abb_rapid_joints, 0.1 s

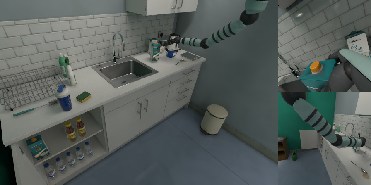R joints 3 38 50 -40 -22 72, 720 176 1098, 19 86 -47, 98 -22 -1, 53, tips 13 14 124, 24 82 125, 5 82 125, -14 82 122, -35 81 109. Torso joints 455. Base. Camera -419 1377 1654, 61 -53 -59, -63 -78 5
MoveAbsJ [3.5,38.4,50.3,-40.3,-21.6,71.6], vmax, fine, tool0;
g_MoveTo 52.9;
Set_thumb [12.6,14.2,124.5];
Set_index [23.7,81.8,125.3];
Set_middle [5.0,82.4,125.0];
Set_ring [-13.9,82.3,122.1];
Set_little [-35.2,81.1,109.0];
Set_torso [454.9];
Set_base [0.0,0.0,0.0];

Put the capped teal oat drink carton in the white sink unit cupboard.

MoveAbsJ [1.9,31.9,64.6,-38.2,-27.3,76.6], vmax, fine, tool0;
g_MoveTo 38.1;
Set_thumb [17.8,39.2,119.5];
Set_index [22.7,68.8,124.3];
Set_middle [5.0,76.3,124.0];
Set_ring [-13.9,78.4,121.9];
Set_little [-35.2,78.0,109.1];
Set_base [-0.1,0.1,0.0];
